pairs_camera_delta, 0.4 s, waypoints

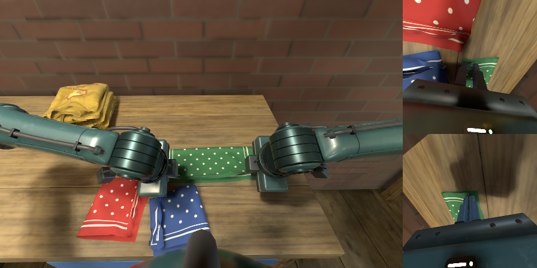R 141 96 469, 1 35 94, 1 94 -35, 2. L -95 104 463, 0 35 94, 0 -94 35, 14. Base. Head 0 42. Camera 1228, 0 -74 -67

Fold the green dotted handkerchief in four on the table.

R: position x=+0 y=+0 z=+0 rotation rx=-0.3 ry=+0.0 rz=+0.0 grip=+12 | L: position x=+0 y=+0 z=+0 rotation rx=+0.1 ry=+0.4 rz=+0.4 | base forward=+0 left=+0 turn_left=+0.0 | head pan=+0.0 tilt=+0.2
